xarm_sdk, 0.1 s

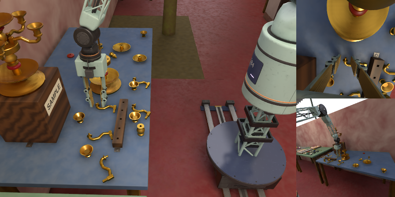R 877 106 28, 1 10 -100, -100 0 -1, 44. Base. Camera 595 912 784, 3 -74 -67, -100 -4 0
arm.set_servo_cartesian([877.4, 105.6, 27.6, -179.3, 5.7, -90.1])
arm.set_gripper_position(213)
base.move(0.0, 0.0, 0.0)

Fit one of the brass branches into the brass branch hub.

arm.set_servo_cartesian([877.4, 105.6, 27.7, -179.3, 5.7, -90.0])
arm.set_gripper_position(20)
